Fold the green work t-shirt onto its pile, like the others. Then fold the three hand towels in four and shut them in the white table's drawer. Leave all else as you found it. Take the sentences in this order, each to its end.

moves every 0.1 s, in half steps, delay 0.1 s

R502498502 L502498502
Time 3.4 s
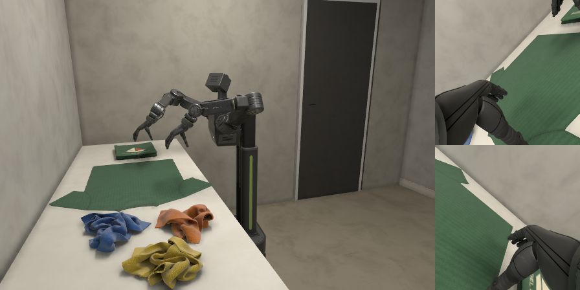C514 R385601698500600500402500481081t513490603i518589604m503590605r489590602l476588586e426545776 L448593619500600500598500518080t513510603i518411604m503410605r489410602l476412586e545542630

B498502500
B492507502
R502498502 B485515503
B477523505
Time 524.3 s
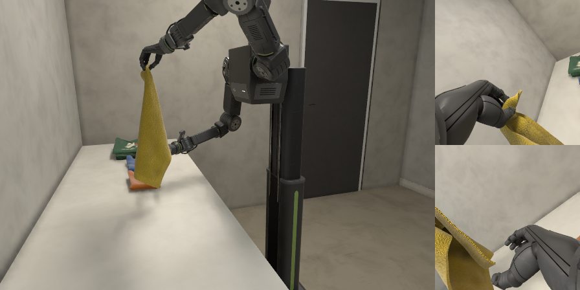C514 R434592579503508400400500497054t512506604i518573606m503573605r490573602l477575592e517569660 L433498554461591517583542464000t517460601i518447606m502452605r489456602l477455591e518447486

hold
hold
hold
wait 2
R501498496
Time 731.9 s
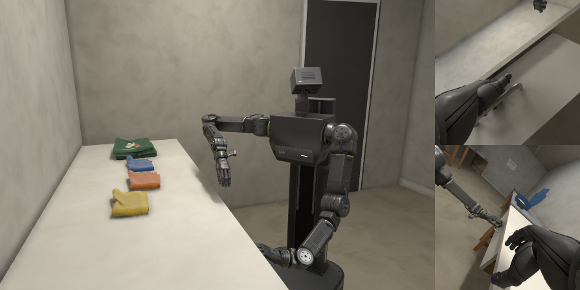C514 R508627575503598479515479403053t513507605i518572605m503573605r490573602l476575592e489574678 L526673497412546493546589504000t554420567i520432588m504429593r489434589l473442576e623642545

L500514500
L500512500
hold
hold
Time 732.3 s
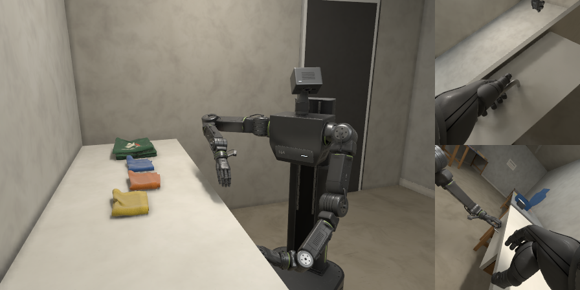C514 R508627575503598479515479403053t513507605i518572605m503573605r490573602l476575592e489574678 L526675497412546493546589504000t554420567i520432588m504429594r489434589l473442576e621641544

Lm499501500
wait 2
L505500503502498498500
L509500504502496498500
L518500507502492498500
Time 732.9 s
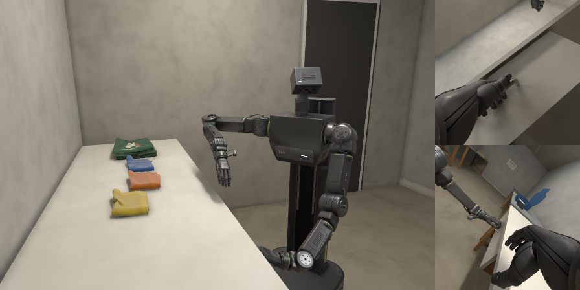C514 R508627575503598479515479403053t513507605i518572605m503573605r490573602l476575592e489574678 L526675497412546492546589504000t554420567i520432588m504429593r489434589l473442576e621641544

L524498508500488498500i500505496m501506496r500505496l500504497
L533500512500486498500i500502499m501502499r500502499l500502499
L541500512500486500500i500504497m500505497r500504497l501504497
R504498501 L550500515500486502500i499503498m500504498r500504498l501504497
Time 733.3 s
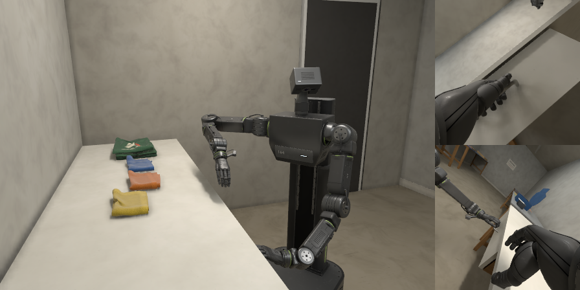C514 R508627575503598479515479403053t513507605i518572605m503573605r490573602l476575592e489574678 L528676498414549488548587507000t554420567i520435586m504433591r489437587l473442576e625644548

L552500516498486502500t499500500i499504498e550520539
L550500517499486504500t498499500i500504498m500504498r500504498
L550500517m500504498r501503498
L550500515501492504500t497499499i500503498
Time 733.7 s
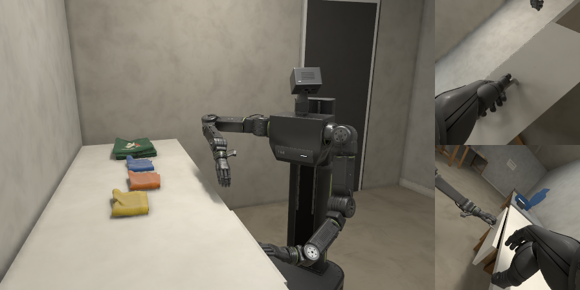C514 R508627575503598479515479403053t513507605i518572605m503573605r490573602l476575592e489575678 L535676500415549483548587509000t553419567i519439584m504438589r489441585l473443574e633647554

L550500515
L550500515i500501500
L552500516498496502500t499499500
L552500516
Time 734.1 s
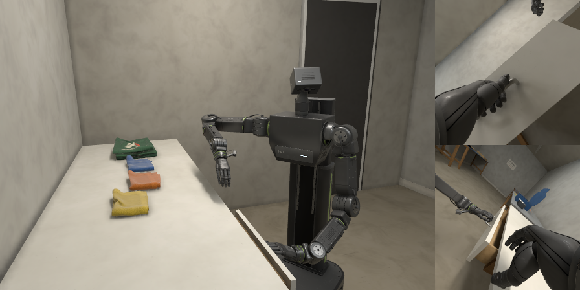C514 R508627575503598479515479403053t513507605i518572605m503573605r490573602l476575592e489575678 L542676502415549481548587511000t550418566i519442583m504441587r490443583l473443574e640648557

L550500515t501500500i500500499
L550500515
L550500515
L550500517t502501501
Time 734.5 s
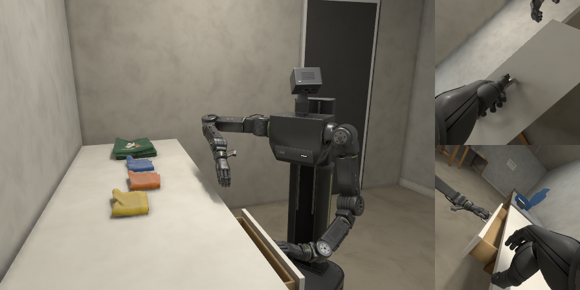C514 R508627575503598479515479403053t513507605i518572605m503573605r490573602l476575592e489575678 L549676504415549481548587511000t551418566i519442582m504441587r490443583l473443574e646649561

L550500517e537500521
L550500517
L550500515
L550500515
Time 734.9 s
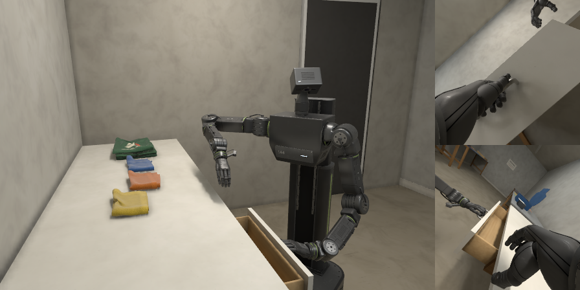C514 R508627575503598479515479403053t513507605i518572605m503573605r490573602l476575592e489575678 L555676506415549481548587511000t552418567i519442582m504441587r490443583l473443574e653648563

L550500515t501501500
L550500515
L548500515
L543500514
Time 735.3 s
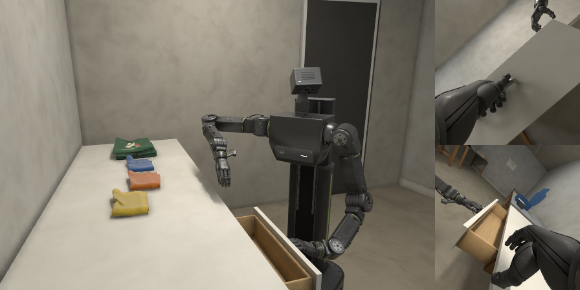C514 R508627575503598479515479403053t513507605i518572605m503573605r490573602l476575592e489575678 L563676508415549481548587511000t552418566i519442582m504441587r490443583l473444574e658648566

L539500513
L535500512e509500527
L528500509e503502526
Le496504523
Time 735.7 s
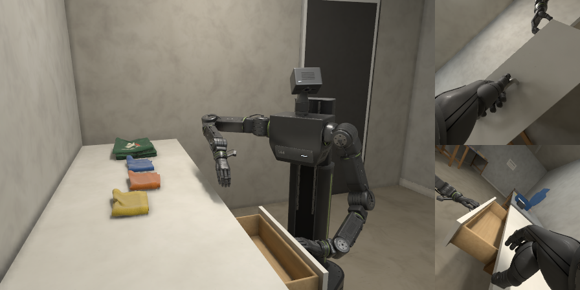C514 R508627575503598479515479403053t513507605i518572605m503573605r490573602l476575592e489575678 L568676509415549481548587511000t553419566i519442582m504441587r490443583l473444574e662647569

hold
hold
hold
L509500504
L513500506
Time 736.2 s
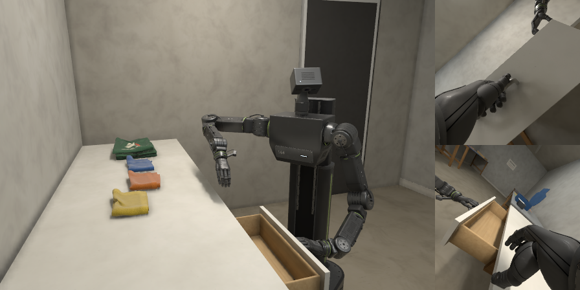C514 R508627575503598479515479403053t513507605i518572605m503573605r490573602l476575592e489575678 L569676510415549481548587511000t553419566i519442582m504441587r490443583l473444574e662647570

L518500507
L522500506
L522500508
L522500508
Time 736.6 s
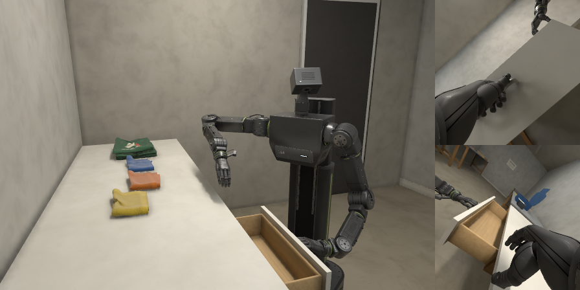C514 R508627575503598479515479403053t513507605i518572605m503573605r490573602l476575592e489575678 L570676510415549481548587511000t553419566i519442582m504441587r490443583l473444574e663647571

L522500508
L522500508
L522500508
L522500508
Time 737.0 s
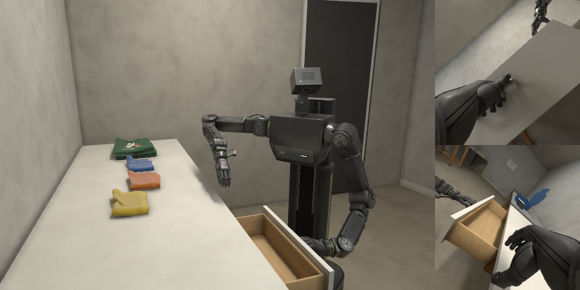C514 R508627575503598479515479403053t513507605i518572605m503573605r490573602l476575592e489575678 L573676511415549481548587511000t553419566i519442582m504441587r490443583l473444574e664647572

L524500508
L524500508
L524500508
L522500508
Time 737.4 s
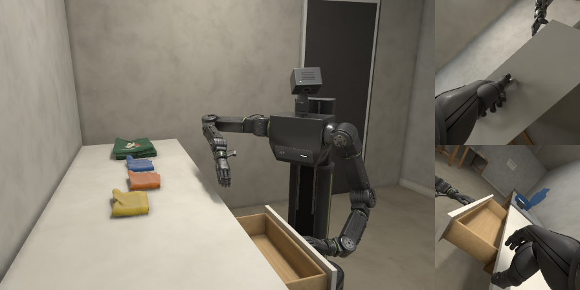C514 R508627575503598479515479403053t513507605i518572605m503573605r490573602l476575592e489575678 L575676512415549481548587511000t553419566i519442582m504441587r490443583l473444574e666646573

L522500508
L522500508
L522500508
L522500508
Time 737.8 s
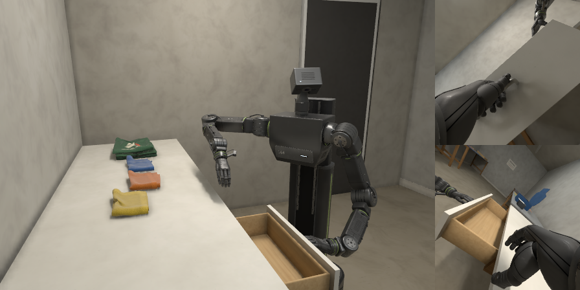C514 R508627575503598479515479403053t513507605i518572605m503573605r490573602l476575592e489575678 L578676512415549481548587511000t553419566i519442582m504441587r490443583l473444574e667646574

L522500508
L522500508
L524500508
L524500508
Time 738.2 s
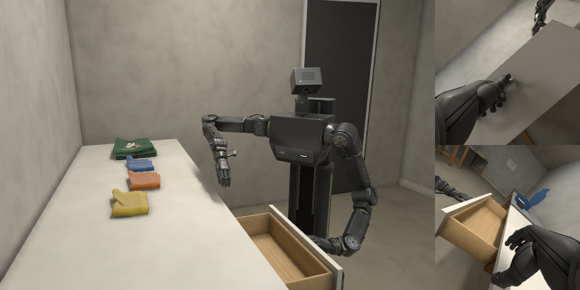C514 R508627575503598479515479403053t513507605i518572605m503573605r490573602l476575592e489575678 L580676513415549481548587511000t553419566i519442582m504441587r490443583l473444574e669645575

L524498508
L522498508
L522500508e511494512
L522500508
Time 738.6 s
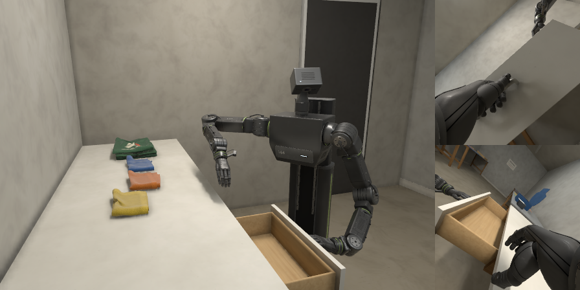C514 R508627575503598479515479403053t513507605i518572605m503573605r490573602l476575592e489575678 L582676514415549481548587511000t553419566i519442582m504441587r490443583l473444574e670644576

L522500508498496502500
L522500508
L522500508
L522500508
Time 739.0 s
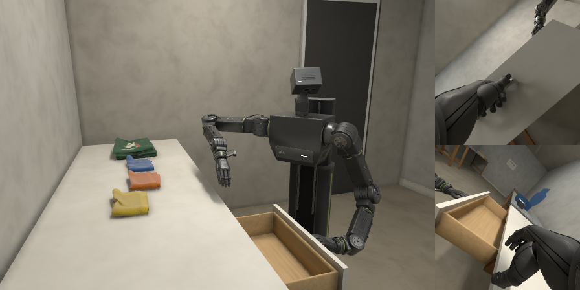C514 R508627575503598479515479403053t513507605i518572605m503573605r490573602l476575592e489575678 L585676514415549481548587511000t553419566i519442582m504441587r490443583l473444574e672643577

L524500508
L524500508
L522500508
L522498508
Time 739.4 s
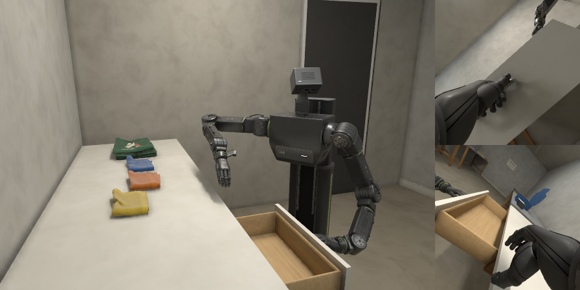C514 R508627575503598479515479403053t513507605i518572605m503573605r490573602l476575592e489575678 L587676515415549481548587511000t553419566i519442582m504441587r490443583l473444574e673643578

L522498508
L522500508
L522500508
L522500508
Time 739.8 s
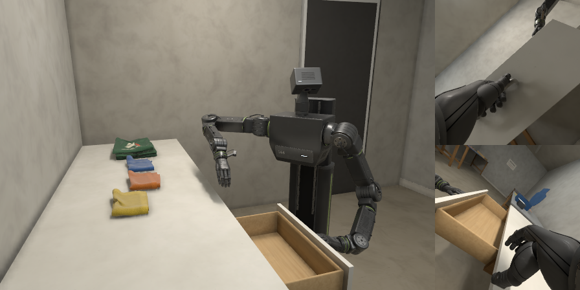C514 R508627575503598479515479403053t513507605i518572605m503573605r490573602l476575592e489575678 L589676516415549481548587511000t553419566i519442582m504441587r490443583l473444574e675642579

L522498508
L522498508e496500523
L522500508e495502525
L524500508498496502500e495502525
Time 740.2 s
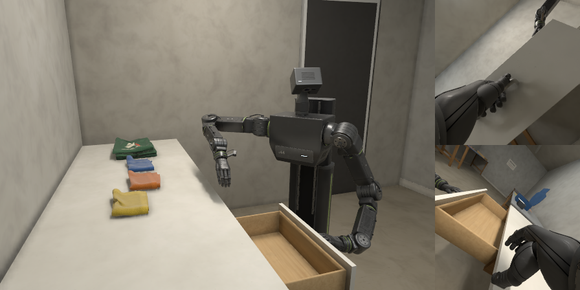C514 R508627575503598479515479403053t513507605i518572605m503573605r490573602l476575592e489575678 L592675517415549481548587511000t553419566i519442582m504441587r490443583l473444574e676642580

L524500508
L522500508
L522500508
L522500508
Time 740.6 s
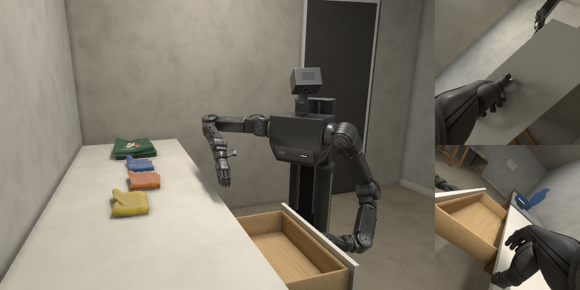C514 R508627575503598479515479403053t513507605i518572605m503573605r490573602l476575592e489575678 L594676517415549480548587511000t553419566i519442582m504441587r490443583l473444574e676642583

L522500508
L522500508
L522498508
L524498508
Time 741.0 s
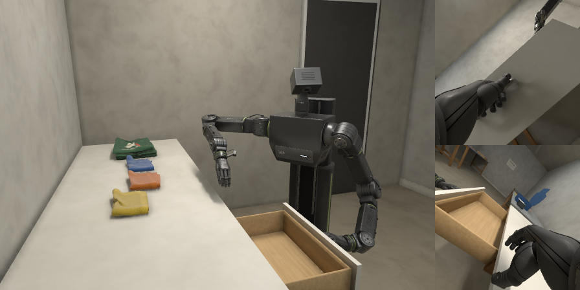C514 R508627575503598479515479403053t513507605i518572605m503573605r490573602l476575592e489575678 L597676518415549481548587511000t553419566i519442582m504441587r490443583l473444574e677641584

L524498508
L522500508
L522500508
L522500508
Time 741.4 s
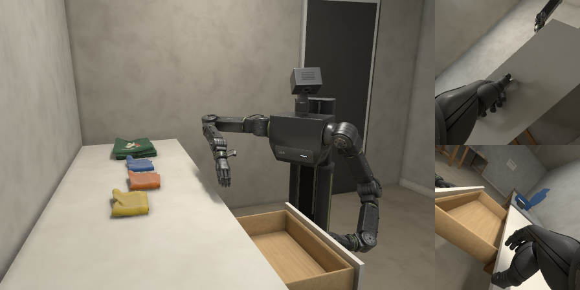C514 R508627575503598479515479403053t513507605i518572605m503573605r490573602l476575592e489575678 L599675519415549480548587511000t553419566i519442582m504441587r490443583l473444574e678640585

L524500510
L522498510
L522498508
L522498508
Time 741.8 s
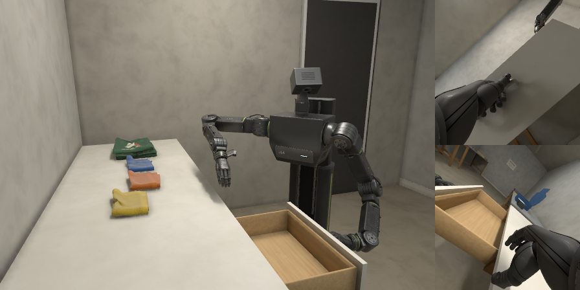C514 R508627575503598479515479403053t513507605i518572605m503573605r490573602l476575592e489575678 L602675519415549481548587511000t553419566i519442582m504441587r490443583l473444574e679639586

L522500508498496502500
L522500508
L522498508
L522498508
